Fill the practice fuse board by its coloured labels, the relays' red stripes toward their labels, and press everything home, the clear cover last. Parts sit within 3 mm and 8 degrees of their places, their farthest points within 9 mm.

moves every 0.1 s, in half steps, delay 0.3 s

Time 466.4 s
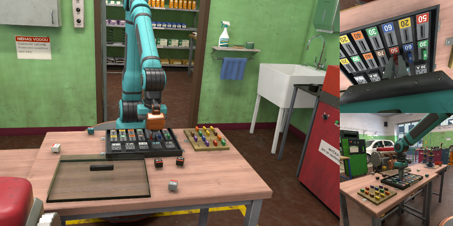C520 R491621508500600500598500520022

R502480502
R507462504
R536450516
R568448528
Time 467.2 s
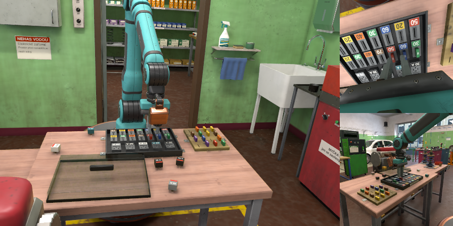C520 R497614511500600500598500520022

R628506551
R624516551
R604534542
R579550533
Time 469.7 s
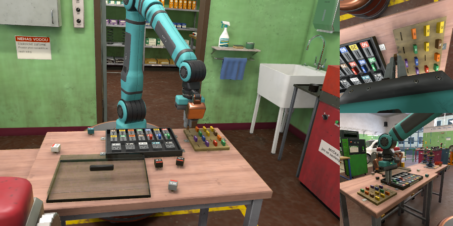C520 R523612521500600500598500520007

R357502452
R366510456
R383518461
R416530472
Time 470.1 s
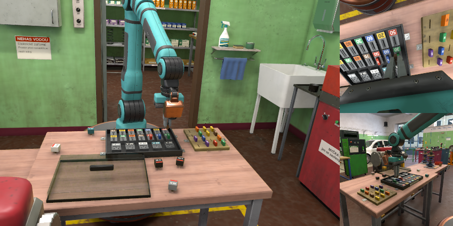C520 R501611513501600500598499520007

R450534484
R479528494
hold
hold
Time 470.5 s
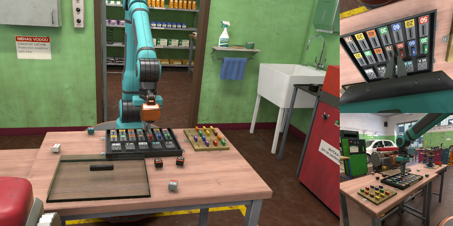C520 R484614507500600500598500520007

R500500502
hold
hold
R500506502
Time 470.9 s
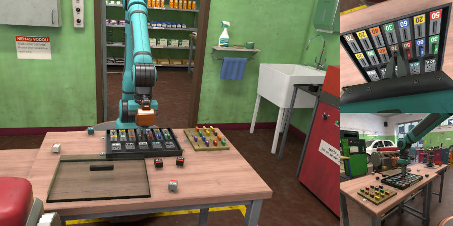C520 R482617506500600500598500521007

R500512502
R500518502
R500518502
R502516500
R500516500
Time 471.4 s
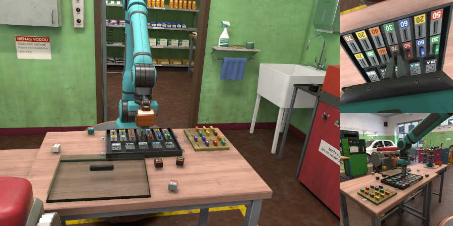C520 R482619506500600500598500520007

R499518504
R498522508
R498528508
R499528506502500500500
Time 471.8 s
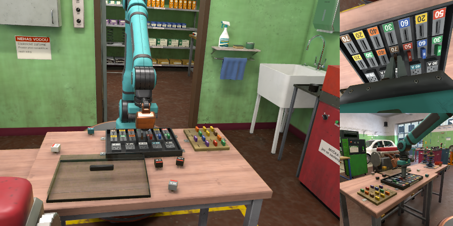C520 R482620506500600500598500520007

R499514504
R500500502
R500496502
hold
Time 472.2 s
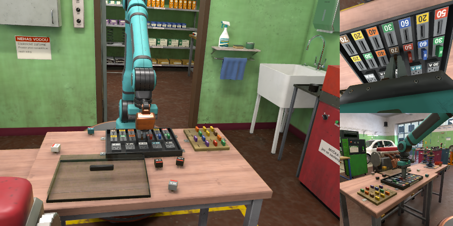C520 R482621507500600499598500520007

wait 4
R500496502500500500515
hold
hold
hold
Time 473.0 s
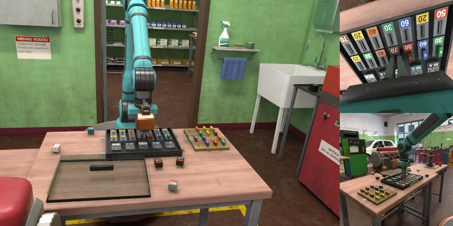C520 R482621507500600500598500521007

R502486502
R505468505
R525452516
R560446535
R593454552
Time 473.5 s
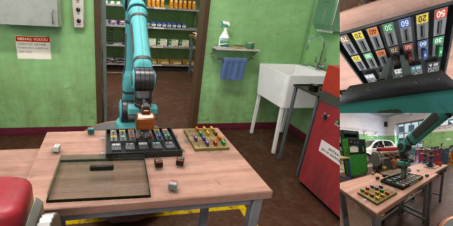C520 R482621507500600500598500521022

R617470565
R628484570
R634492573
R634496573
